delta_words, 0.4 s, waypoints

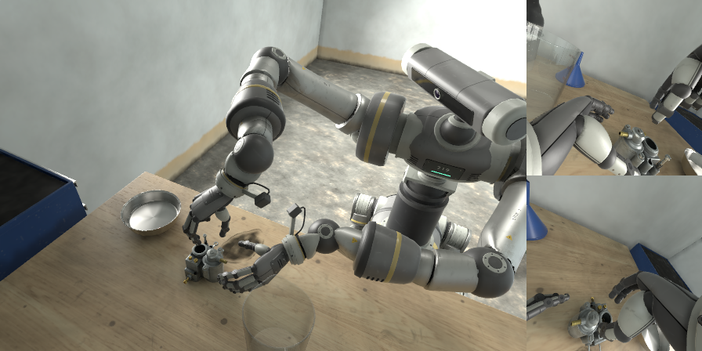R -97 541 480, -1 100 0, -95 -1 -32, 39, tips 13 14 104, 20 65 105, 5 65 105, -8 34 55, -18 33 50. L -51 599 464, -87 34 34, 36 0 93, 81, tips 13 9 103, 18 -88 104, 3 -89 105, -11 -89 102, -23 -87 86. Camera 669, 1 62 78, 100 -2 0

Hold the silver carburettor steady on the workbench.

R down 4 open 1t500500500i500500500m500500500r500500500l500500500 L left 13 down 12 away 6t500500500m500500500l500500500
